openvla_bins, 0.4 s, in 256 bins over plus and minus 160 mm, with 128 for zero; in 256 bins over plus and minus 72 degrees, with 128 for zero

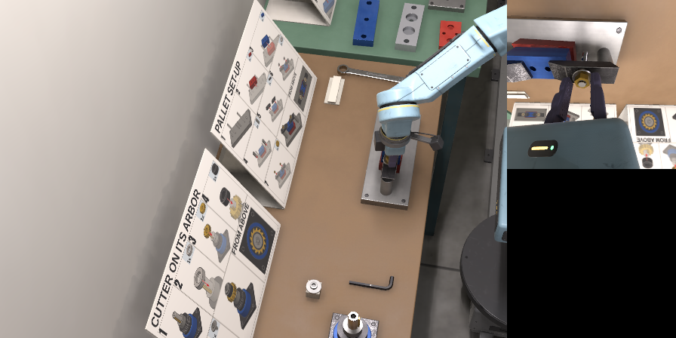R 316 -19 1852, 7 58 81, 1 81 -58, 29. Base. Camera 1617, -7 -58 -81

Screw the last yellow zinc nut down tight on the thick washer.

135 125 130 122 81 63 103 128 128 128
